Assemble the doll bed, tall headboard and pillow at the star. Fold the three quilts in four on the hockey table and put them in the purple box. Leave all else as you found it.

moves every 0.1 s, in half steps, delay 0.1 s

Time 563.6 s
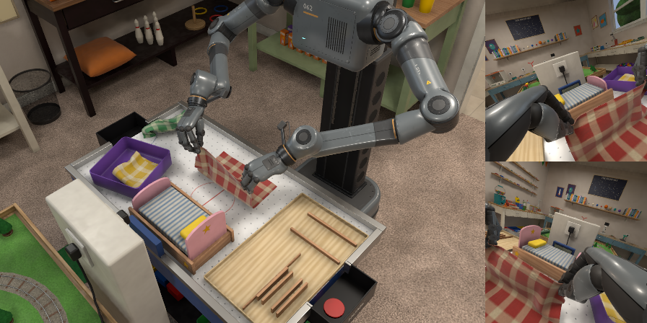C544 R456737517514589457441472424000t516538624i524550625m506547625r487548621e476703646 L496737477457589513575527560000t515461624i524451625m506451625r487452621e624682483

R503502505501500502500 L505502504498500501500
R505504509499500503500 L507506510496502502500
R510508515498502505500 L513510516495504503500
R516510519497502508500 L516510521495504503500
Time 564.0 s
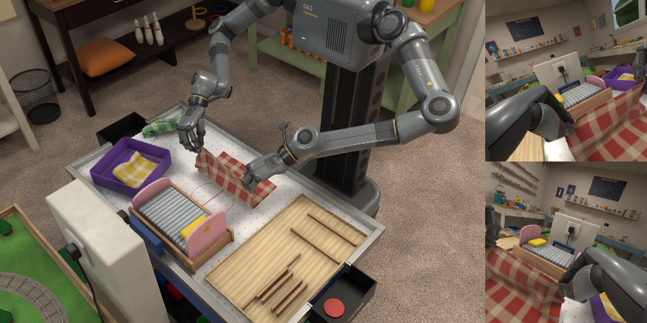C544 R457738518512589457441471424000t516538624i524550625m506547625r487548621e476704647 L497738478456589512576529559000t515461624i524451625m506451625r487452621e625683484

R519514524497502508500 L521516527493504504500
R521518527496502509500 L525520530492506506500
R524520528497504511500e538522530 L525522530492506506500
R524522528498504513500 L525522530492506506500
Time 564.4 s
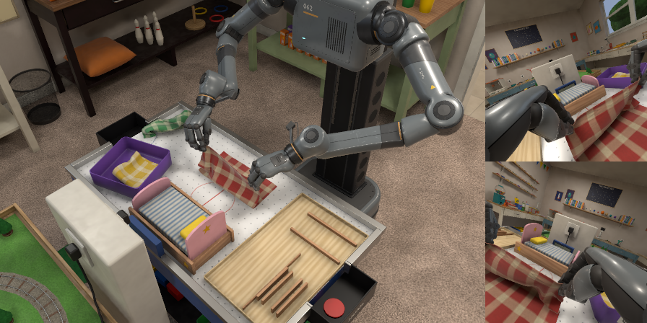C544 R461742524504589454442465426000t516538624i524550625m506547625r487548621e484709654 L502742485453588509577536553000t515461624i524451624m506451625r487452621e631690489

R525522526497502511500 L525524530491506505500
R525524526497502511500 L526524529491506505500
R525524527495504512500 L525524527490504507500
R525526527496506513500 L525526527490502507500
